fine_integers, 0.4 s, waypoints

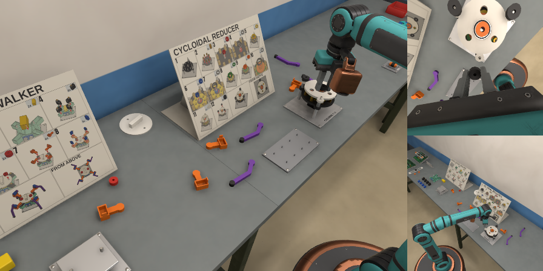R 564 -4 152, 0 0 -100, -41 -91 0, 24. Base. Camera -38 772 741, 63 -36 -69, -43 -90 7
56373,-350,15240,-30663,6625,10,2434,0,0,0

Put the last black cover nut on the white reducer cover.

56894,-2490,12144,-30990,4887,50,0,46,-41,-3
